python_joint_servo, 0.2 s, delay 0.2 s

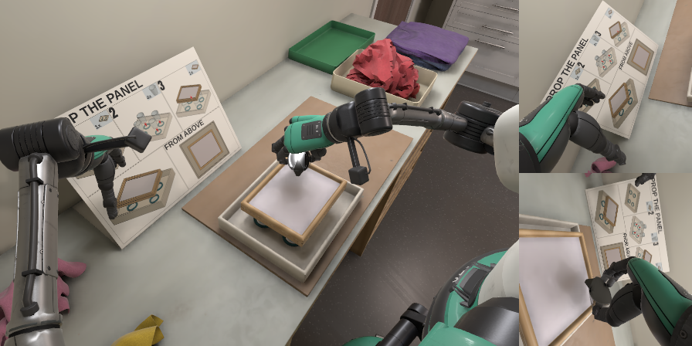R joints 72 35 -59 122 40 -90 15, 493 -53 156, 32 -32 -89, 69 73 -2, 42, tips 16 18 124, 24 75 125, 7 75 125, -10 43 56, -22 42 51. L joints 100 60 -77 84 93 -67 -5, 607 297 214, 1 -1 -100, -88 48 -1, 96, tips 15 12 123, 21 -106 124, 4 -106 125, -13 -107 122, -28 -104 102. Torso joints 235. Camera 149 355 666, 52 -45 -73, -64 -77 2
right.servo_j([1.251, 0.610, -1.038, 2.132, 0.705, -1.579, 0.261])
right.gripper.move(0.042)
right.move_thumb(0.016, 0.018, 0.124)
right.move_index(0.024, 0.075, 0.125)
right.move_middle(0.007, 0.075, 0.125)
right.move_ring(-0.010, 0.043, 0.056)
right.move_little(-0.022, 0.042, 0.051)
left.servo_j([1.737, 1.054, -1.339, 1.460, 1.624, -1.178, -0.096])
left.gripper.move(0.096)
left.move_thumb(0.015, 0.012, 0.123)
left.move_index(0.021, -0.106, 0.124)
left.move_middle(0.004, -0.106, 0.125)
left.move_ring(-0.013, -0.107, 0.122)
left.move_little(-0.028, -0.104, 0.102)
torso.move(0.235)

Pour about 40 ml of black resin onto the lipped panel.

right.servo_j([1.262, 0.599, -1.083, 2.153, 0.631, -1.603, 0.266])
right.gripper.move(0.027)
right.move_thumb(0.016, 0.033, 0.121)
right.move_index(0.023, 0.067, 0.124)
right.move_middle(0.006, 0.068, 0.124)
right.move_little(-0.021, 0.042, 0.051)
